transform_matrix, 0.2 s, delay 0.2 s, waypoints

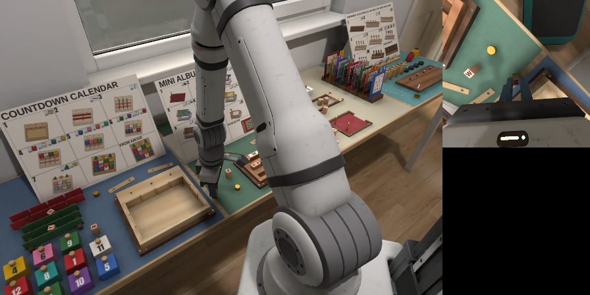R 315 -285 771, 0 0 -100, -7 100 0, 15. Base. Camera 133 238 1416, 21 -73 -65, -97 -26 -3
matrix: -0.997 -0.071 0.002 0.315 -0.071 0.997 -0.001 -0.285 -0.002 -0.001 -1.000 0.771; gripper: 0.015
base: 0.000 0.000 0.000

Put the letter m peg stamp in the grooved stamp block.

matrix: -0.997 -0.082 0.004 0.314 -0.082 0.997 0.002 -0.286 -0.004 0.002 -1.000 0.800; gripper: 0.007
